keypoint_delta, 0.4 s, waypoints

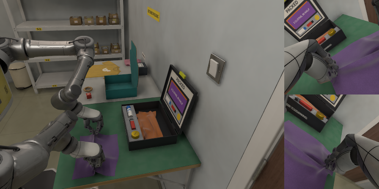R -180 651 480, 8 100 2, 98 -8 17, 0, tips 17 42 135, 26 52 135, 7 53 135, -11 47 60. L -213 639 658, 8 100 1, -98 8 -19, 0, tips 16 -38 133, 26 -49 134, 8 -49 134, -11 -47 60. Base. Camera 701, 1 53 85, 100 -2 0

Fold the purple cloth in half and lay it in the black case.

R500493501500501499500501499t503525490i496490496m499491495r500500500 L500500500t502481494i497508496m498508496r500500500 B500500500
